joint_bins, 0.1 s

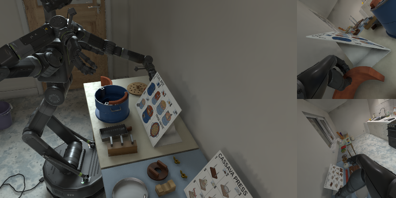R joints 43 121 6 134 77 -93 148, 300 -447 676, 88 -9 -46, -11 -99 -2, 96, tips 15 -12 123, 21 106 124, 4 106 125, -13 107 122, -28 104 102. L joints 47 29 -47 42 115 -57 -102, 590 206 87, 29 -28 -92, -23 91 -35, 12, tips 15 -31 124, 23 -58 125, 6 -58 125, -10 -40 63, -21 -39 56. Torso joints 375. Base. Camera 466 -1378 1194, 4 80 -60, 100 -1 5

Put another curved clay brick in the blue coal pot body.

128 128 128 128 128 128 128 255 128 128 128 128 128 128 128 128 128 128 128 128 128 128 128 129 137 127 146 125 124 139 0 128 128 128 128 128 128 128 128 128 128 128 127 128 128 127 128 128 128 128
